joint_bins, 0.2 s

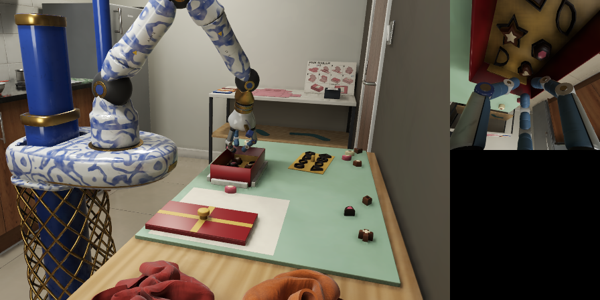R joints 8 35 39 119 -1 33 -154, 382 239 75, -16 31 -94, -99 -3 16, 25, tips 0 -19 146, 17 11 146, -19 11 146. Torso joints 506. Base. Camera 672 -929 424, -27 92 -29, 96 28 2

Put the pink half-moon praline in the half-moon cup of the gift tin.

133 120 132 126 132 137 130 45 128 128 128 128 128 128 129 127 128 128 128 128 128
